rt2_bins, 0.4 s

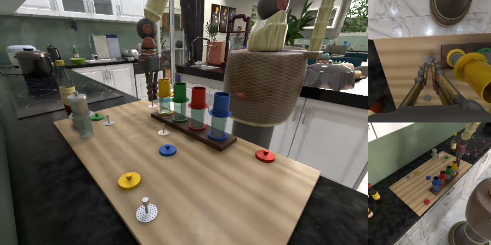R 522 -272 93, 0 0 -100, -3 100 0, 9. Camera 952 423 341, -61 -66 -43, -74 67 1

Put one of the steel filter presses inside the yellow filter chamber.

0 128 133 194 128 128 128 255
